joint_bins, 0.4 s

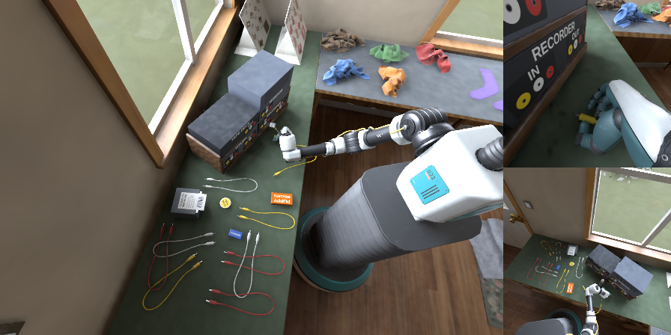R joints 1 26 80 -18 -91 148, 334 -563 2, 33 -37 -87, -75 -67 0, 12, tips 18 28 106, 17 66 108, 7 44 71, -10 40 63, -21 39 57. Torso joints 366. Base. Camera 658 162 1054, -12 -46 -88, -98 20 3

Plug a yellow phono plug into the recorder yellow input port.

127 130 133 130 124 127 30 128 128 128 128 128 128 128 128 129 128 128 130 128 128 129 128 128 128 128
